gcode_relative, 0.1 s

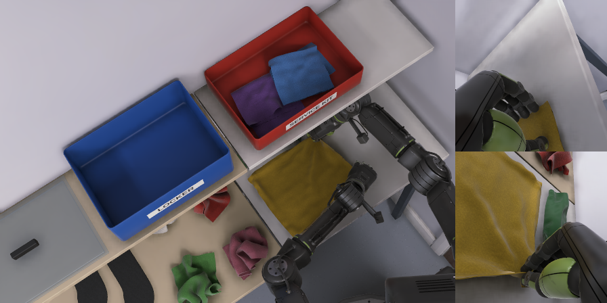R 648 -207 50, 13 -5 -99, 25 97 -2, 0, tips 13 43 125, 19 54 126, 3 50 126, -13 47 122, -28 49 110. L 460 -222 23, 22 0 -97, -26 96 -6, 33, tips 15 -23 124, 21 -70 126, 4 -70 125, -13 -71 122, -27 -73 109. Base. Camera 51 321 1932, 36 -13 -92, -55 -83 -10

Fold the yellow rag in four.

T2 G91 G1 X0.0 Y0.0 Z-1.0 A0.0 B0.0 C0.0 S31.8
